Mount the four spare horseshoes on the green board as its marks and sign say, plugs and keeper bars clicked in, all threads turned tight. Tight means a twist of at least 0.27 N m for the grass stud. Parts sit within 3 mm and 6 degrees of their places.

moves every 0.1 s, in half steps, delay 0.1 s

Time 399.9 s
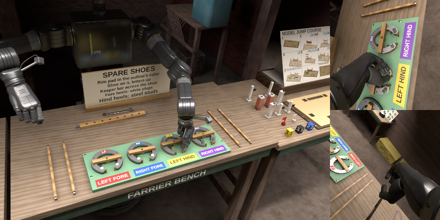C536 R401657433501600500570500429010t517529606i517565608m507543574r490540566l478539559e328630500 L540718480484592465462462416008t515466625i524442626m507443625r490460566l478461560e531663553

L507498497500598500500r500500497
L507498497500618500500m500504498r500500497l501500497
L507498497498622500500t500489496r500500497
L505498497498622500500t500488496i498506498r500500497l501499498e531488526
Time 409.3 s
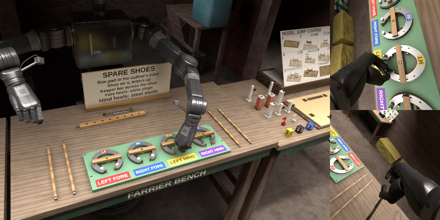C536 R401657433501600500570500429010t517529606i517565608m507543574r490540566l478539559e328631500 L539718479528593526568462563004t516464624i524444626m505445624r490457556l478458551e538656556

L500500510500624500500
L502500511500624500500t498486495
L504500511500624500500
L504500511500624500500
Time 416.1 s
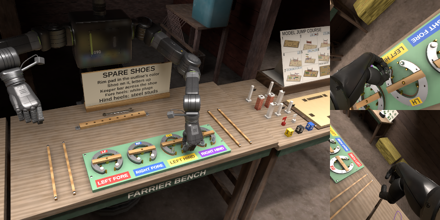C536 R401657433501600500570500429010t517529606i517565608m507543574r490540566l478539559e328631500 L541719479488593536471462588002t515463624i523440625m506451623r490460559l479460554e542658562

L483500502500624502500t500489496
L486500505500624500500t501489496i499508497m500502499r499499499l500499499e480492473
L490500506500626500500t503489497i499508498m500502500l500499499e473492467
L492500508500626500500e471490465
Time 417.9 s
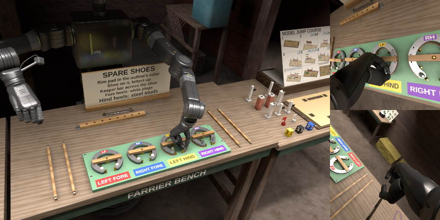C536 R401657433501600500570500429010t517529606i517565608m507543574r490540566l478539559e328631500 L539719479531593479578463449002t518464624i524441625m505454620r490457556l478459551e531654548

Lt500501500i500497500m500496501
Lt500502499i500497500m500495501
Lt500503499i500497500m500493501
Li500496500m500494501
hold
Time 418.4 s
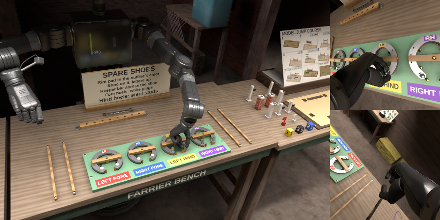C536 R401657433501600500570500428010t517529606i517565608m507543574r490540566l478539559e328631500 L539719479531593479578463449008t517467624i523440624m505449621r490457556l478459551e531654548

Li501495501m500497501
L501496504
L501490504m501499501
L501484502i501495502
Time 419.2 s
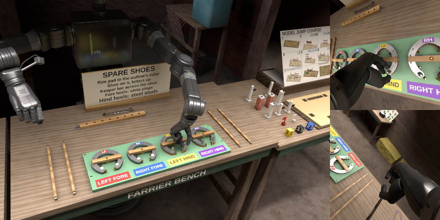C536 R401657433501600500570500429010t517529606i517565608m507543574r490540566l478539559e328631500 L539714480531593479578462449015t517469624i524435626m506443622r490458557l478459552e532652549

L496470501500478500500m500495502r500503504e507482497
L491476496500464500500r500502504l501501503
L485480492500450500500r500501505
L478488489500436500500l501501503
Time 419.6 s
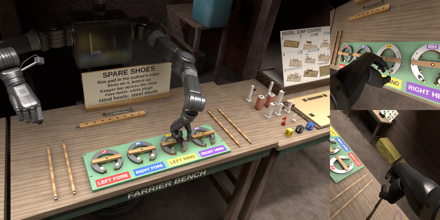C536 R401657433501600500570500429010t517529606i517565608m507543574r490540566l478539559e328630500 L538709479535593485585462464017t516470624i523437625m506437625r490460563l478461557e534649549

L475492486500422500500
L477494486500414500500
L484496490500412500500l500499501
L488496491498410500500
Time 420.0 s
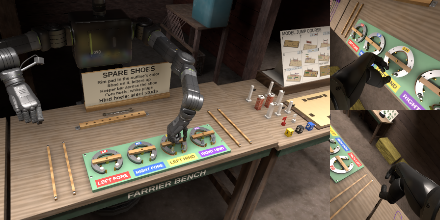C536 R401657433501600500570500428010t517529606i517565608m507543574r490540566l478539559e328631500 L533708477538593506592462513017t515470624i523437625m506437625r490460566l479461559e533650549

L488498491498410500500e515506516
L484500490498410501500e514504511
L480504487500410502500e508504510
L480508489500416502500
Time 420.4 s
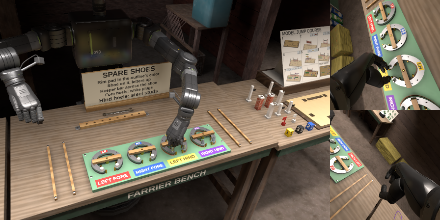C536 R401657433501600500570500429010t517529606i517565608m507543574r490540566l478539559e328631500 L530708475527593526567463564017t515470624i523437625m506437625r490460566l479461560e536652552

L484512490500426500500
L489514493500440500500
L494516499500454500500
L498514501498472500500
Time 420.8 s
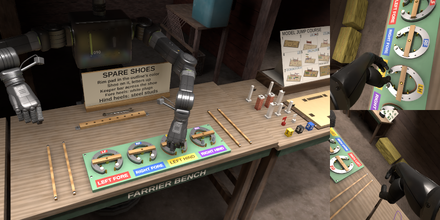C536 R401657433501600500570500429010t517529606i517565608m507543574r490540566l478539559e328631500 L526711473512593536530462588017t515470624i523437625m506437625r490460566l479461560e537654553

L500506502498486500500
L500500502
L501498502500500500500
hold
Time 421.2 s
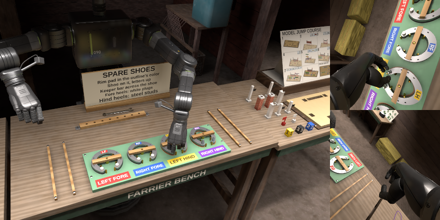C536 R401657433501600500570500429010t517529606i517565608m507543574r490540566l478539559e328631500 L526712473509593536521463590017t515470624i523437625m506437625r490460566l479461560e537655554

hold
L501504504
L501514504
L501522506
L501522504
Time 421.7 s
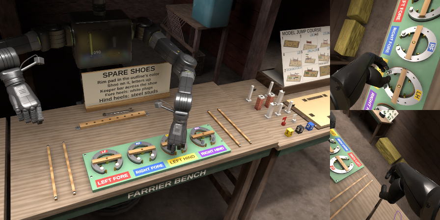C536 R401657433501600500570500429010t517529606i517565608m507543574r490540566l478539559e328631500 L526714473509593536522463590017t515470624i523437625m506437625r490460566l479461560e537656554

L501518502
L500512502
hold
L501500502500500500500
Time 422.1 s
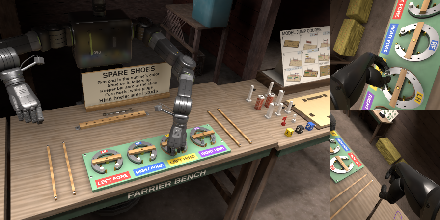C536 R401657433501600500570500429010t517529606i517565608m507543574r490540566l478539559e328631500 L526718473509593536522463590017t515470624i523437625m506437625r490460566l479461560e536657554

hold
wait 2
L501496504500498500500
L501496504500494500500
L501496502500488500500
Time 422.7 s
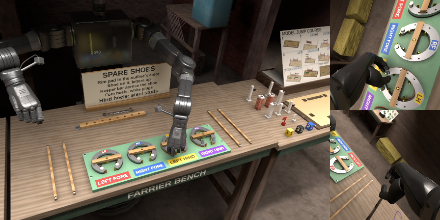C536 R401657433501600500570500429010t517529606i517565608m507543574r490540566l478539559e328631500 L526718473509593537521462590017t515470624i523437625m506437625r490460566l479461560e536658554

L501494502500474500500
L505494503500438500500
L509496504500404500500e508498508
L509498506500384500500e505498505
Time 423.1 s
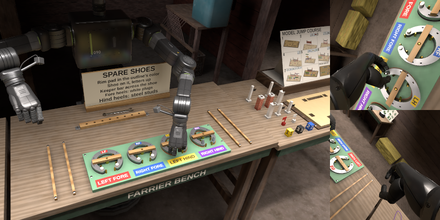C536 R401657433501600500570500429010t517529606i517565608m507543574r490540566l478539559e328631500 L526717473501593538502462593017t515470624i523437625m506437625r490460566l479461560e537658555

L507498506500378500500e498502501
L506498508500376500500e491506496
L504500507500378500500e486508491
L504498509500378500500
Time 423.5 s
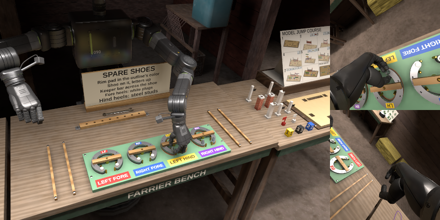C536 R401657433501600500570500429010t517529606i517565608m507543574r490540566l478539559e328630500 L526717474473593527434462564017t515470624i523437625m506437625r490460566l479461560e537658556

L502498511500378500500
L502498511500378498500
L500498510500378498500
L498498510500378500500e465506473
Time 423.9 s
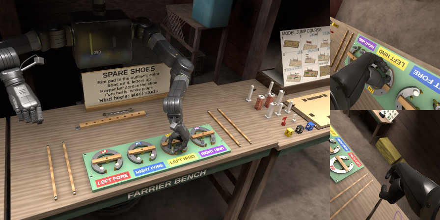C536 R401657433501600500570500428010t517529606i517565608m507543574r490540566l478539559e328631500 L526717474462593498408462494017t515470624i523437625m506437625r490460566l479461560e533661553

L496500509500378500500e464504477
L494500509500380500500e463504475
L492502506500388500500e464504477
L495500505500426500500
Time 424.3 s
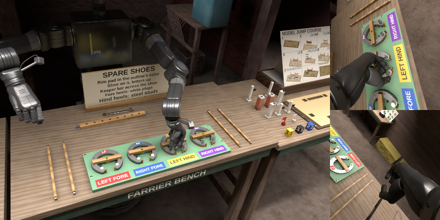C536 R401657433501600500570500429010t517529606i517565608m507543574r490540566l478539559e328630500 L526718474477593471444463426017t515470624i523437625m506437625r490460566l479461560e526662548

L499500504500468500500
hold
L503498503
hold
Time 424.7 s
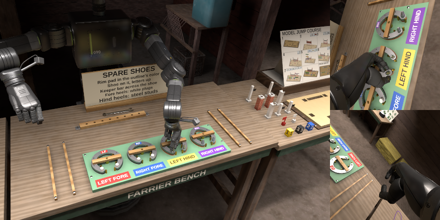C536 R401657433501600500570500428010t517529606i517565608m507543574r490540566l478539559e328631500 L526718474488593465471463412017t515470624i523437625m506437625r490460566l479461560e523663546

Lt500495500i500504500m500504500
L501496502498502500500
Lt500495500i500504500m500504500
L501498502500504500500t499499500i500504501m500504501
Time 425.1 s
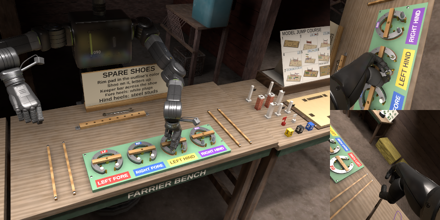C536 R401657433501600500570500429010t517529606i517565608m507543574r490540566l478539559e328631500 L526718474488593465470463412012t516467625i523440625m506440625r490460566l479461560e523662546

L501498502500506500500i500504500m500504500
L501498502500508500500i500499500m500505500
L501498502500512500500t501493498i500503499m500501499
L502498500500522500500t501488496i499505498m500502498r500500497l500500497
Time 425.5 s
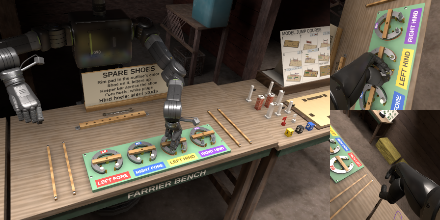C536 R401657433501600500570500429010t517529606i517565608m507543574r490540566l478539559e328631500 L526718474487593465467463413009t515467625i524442626m506444626r490460566l479461560e523662546

L504498501498546500500t501488496i499506498m500503497l501500497
L506498499498584500500m500505498r500500497
L508498500500610500500t500491497r500500497l501499498
L507496497500620500500m500505498l500500498e534486520
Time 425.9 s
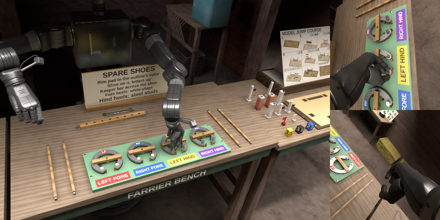C536 R401657433501600500570500428010t517529606i517565608m507543574r490540566l478539559e328631500 L526718474476593471441462428006t516464624i524443625m506443625r490460563l479461557e526663548

L505498495500622500500r500500497l500500498
L503498495500624500500t500488497i499506498r500500497l500500498
L499498494500624500500t499490497l500499498
L497498495500622500500r500499497l500499498e525488516
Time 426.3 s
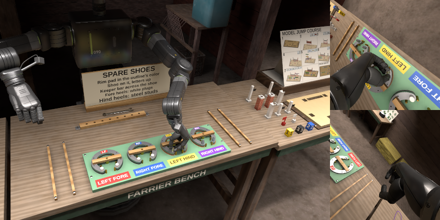C536 R401657433501600500570500429010t517529606i517565608m507543574r490540566l478539559e328630500 L527718474463593499407463496006t516465624i524443625m506444625r490460560l479460554e533660553

L497498495500622500500l500499498
L497498495500622502500t499490497
L495498497500622502500t500488496r499499499l500499499
L494498499498622501500t500487496i498508497m500504498
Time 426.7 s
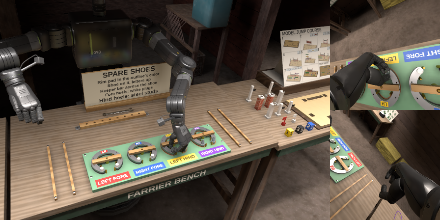C536 R401657433501600500570500429010t517529606i517565608m507543574r490540566l478539559e328631500 L526718473474593528436462567005t516464624i524443625m506444625r490459557l478459552e536658555

L492498500498622500500t500486495m500505498r500498499e499490496
L493498503498624500500
L493498504500624500500
L493498504500622500500
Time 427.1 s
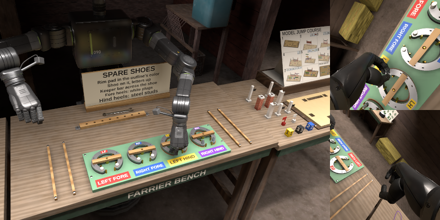C536 R401657433501600500570500429010t517529606i517565608m507543574r490540566l478539559e328630500 L526718473503593537507462592005t516464624i524443625m506444625r490457556l478458551e536657555

L492498506500624500500t499489496i498507497m500504498
L494498509500624500500t499491497i498506498m500502499
L496498509500624500500
L497498512500624500500
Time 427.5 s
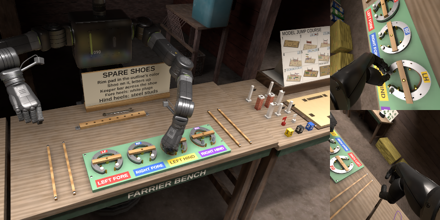C536 R401657433501600500570500428010t517529606i517565608m507543574r490540566l478539559e328631500 L525718473530593523574462556005t516464624i524443625m506445625r490457556l478458551e532656550

L499498512500624500500i499507498e468482470
L501498513500624500500e471482473
L504498511500624500500e474484478
L506498512500622500500
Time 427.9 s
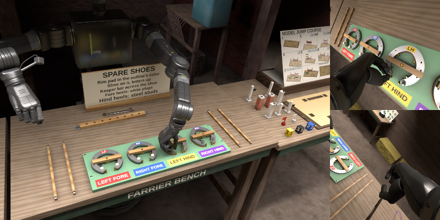C536 R401657433501600500570500428010t517529606i517565608m507543574r490540566l478539559e328630500 L525718473537593492591462481005t516464624i524443626m506444625r490457556l478458551e526654545

L508498510500622498500t499489497i498507497m500503499
L508498510500622498500t499491497m500503499
L508498508500598500500
L505498505502552500500m500502499
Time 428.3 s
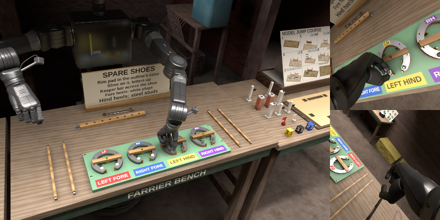C536 R401657433501600500570500428010t517529606i517565608m507543574r490540566l478539559e328631500 L525718474519592467546462420005t515464624i524443625m506444625r490457556l478458551e524652543

Li499506498
L501496504500502500500
hold
L501498504t499489497
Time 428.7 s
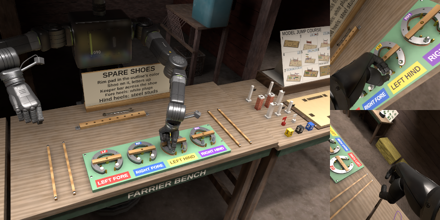C536 R401657433501600500570500429010t517529606i517565608m507543574r490540566l478539559e328631500 L526718474510593464526463411005t515464624i524443625m506445625r490457556l478458551e524652543

Lt500491497i499505498
L499498504500496500500t500497500i500502500m500501500
L499496504500494500500t500501500i500499500m500499500
L499494504500486500500t500501500i500498500m500498500
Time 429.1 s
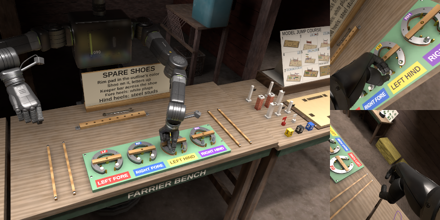C536 R401657433501600500570500429010t517529606i517565608m507543574r490540566l478539559e328631500 L526718474511593464527463411006t515465625i524443625m506444625r490457556l478458551e525652543

L500492502500474500500t500502500i500497500m500497500
L496494499500438500500t500502499i500497500m500497500
L495496497498402500500t500503500i500496500m500496500e497500497
L495498497498380500500r500501502l500501501
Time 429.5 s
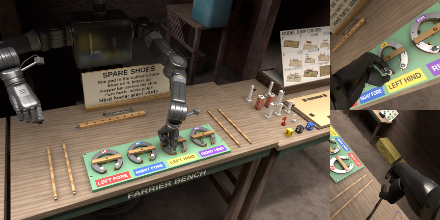C536 R401657433501600500570500429010t517529606i517565608m507543574r490540566l478539559e328631500 L525717474521593469552463423012t515468624i524440625m506441625r490457556l478458551e524652543

L499498496500376500500m500497500l500500502
L499498496500378502500r500502506l501502505
L499498496500376500500r500501504l500501503
L501496496500376500500i499499500m501499501l501503504e531508528
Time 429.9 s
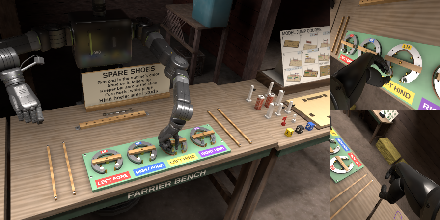C536 R401657433501600500570500429010t517529606i517565608m507543574r490540566l478539559e328631500 L525717473537593495592463488017t515470625i524438625m506438625r490459560l478460555e525654544

L503498495500376500500r500500502l501502503
L505498497498376500500
L507498497498376500500r500500502
L509498498498376501500r500500502l500499501e529504527
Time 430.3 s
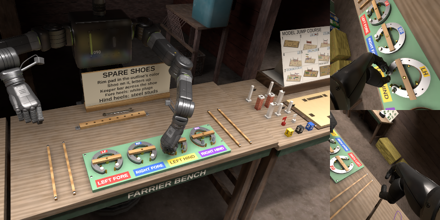C536 R401657433501600500570500429010t517529606i517565608m507543574r490540566l478539559e328631500 L526717473529592525569462561018t515470625i523437625m507437626r491459563l479462558e531656550

L508498500500376502500e524500522
L508498502500376502500r499500502l500499501e518500519
L507498504500376500500e511504513
L507498504500376500500e504504507
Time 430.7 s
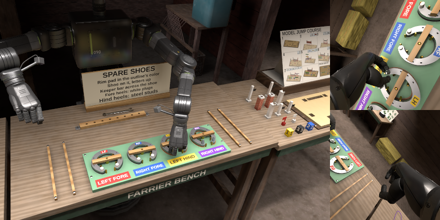C536 R401657433501600500570500429010t517529606i517565608m507543574r490540566l478539559e328631500 L526717473500593537499463593018t515470625i523437625m507437626r490459565l479461559e537656555

L507500506500374500500e500506502
L508498508500374500500e494506499
L506498510500374500500e488506491
L504496509500376500500
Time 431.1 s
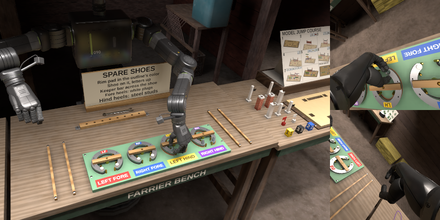C536 R401657433501600500570500428010t517529606i517565608m507543574r490540566l478539559e328631500 L527717474471593524429462560018t515470625i523437625m507437626r490459566l479461559e537658556

L502498511500376500500
L500498510500376500500
L500498510500376500500
L498498510500376500500e465506473
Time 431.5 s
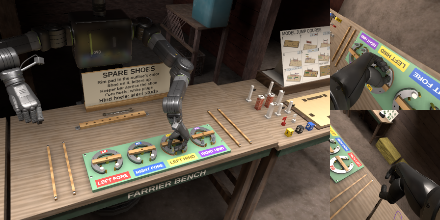C536 R401657433501600500570500429010t517529606i517565608m507543574r490540566l478539559e328631500 L526717474463593494408462485018t515470625i523437625m507437626r490459566l479461559e533660553

L496500509500376500500e463504473
L494502509500378500500e463504473
L494504507500384500500
L497502505500424500500
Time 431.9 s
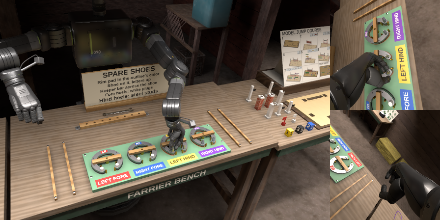C536 R401657433501600500570500429010t517529606i517565608m507543574r490540566l478539559e328630500 L526717474480593468450462422018t515470625i523437625m507437626r490459566l479461559e526662548

L499500504500466500500
hold
hold
Lt500496500i500502500m500504500
L501498502500502500500t500494500i500504500m500506500
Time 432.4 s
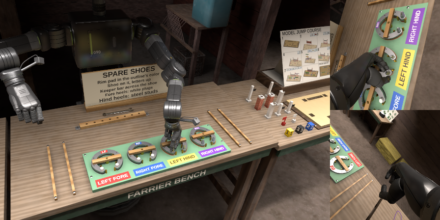C536 R401657433501600500570500429010t517529606i517565608m507543574r490540566l478539559e328631500 L526718474488593464471463412018t515470625i523437625m507437626r490459566l479461559e523662546

Lt500494500i500504500m500506500
L500498502500504502500t500498499i500505500m500506499
L501500504500506502500t500500499i500505500
L501500502500510500500t500496499i500501500m500502499
